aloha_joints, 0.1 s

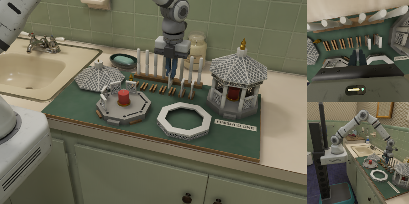R joints 32 44 92 0 44 -32, 561 -315 905, 1 0 -100, -1 -100 0, 7. Torso joints 534. Base. Camera -342 -560 1413, 78 27 -56, 34 -94 2
[0.563, 0.766, 1.603, 0.007, 0.768, -0.563, 0.07, 0.534, 0.000, 0.000, 0.000]

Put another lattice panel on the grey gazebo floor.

[0.582, 0.654, 1.778, 0.005, 0.705, -0.399, 0.06, 0.534, 0.000, 0.000, 0.000]
